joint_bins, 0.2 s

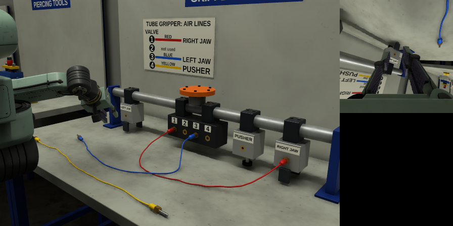R joints -95 94 72 135 -58 -81 -88, 683 237 952, 69 36 -63, -62 75 -25, 30. Torso joints 580. Base. Camera -12 -702 1263, 71 65 -26, 68 -74 0

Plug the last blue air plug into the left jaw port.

132 132 130 98 101 110 136 64 128 128 128 128
